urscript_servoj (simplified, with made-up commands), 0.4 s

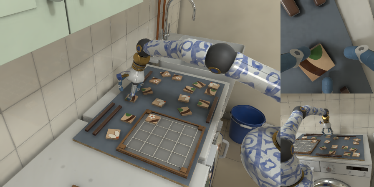R joints -13 66 -44 52 50 59 31, 757 -40 46, 30 2 -95, 54 -83 15, 57, tips 0 -37 147, 32 18 146, -32 19 146. Torso joints 519. Base. Camera 307 768 651, 36 -75 -55, -90 -44 2
servoj([-0.2338, 1.1464, -0.7757, 0.9113, 0.8793, 1.0300, 0.5390])
rq_move(152)
set_thumb([0.000, -0.037, 0.147])
set_index([0.032, 0.018, 0.146])
set_middle([-0.032, 0.019, 0.146])
set_torso([0.519])
set_base([0.000, 0.000, 0.0000])

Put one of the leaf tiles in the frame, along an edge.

servoj([-0.2319, 1.1536, -0.7652, 0.9205, 0.8863, 1.0057, 0.5202])
set_thumb([0.000, -0.036, 0.147])
set_index([0.032, 0.018, 0.147])
set_base([0.000, 0.000, -0.0002])
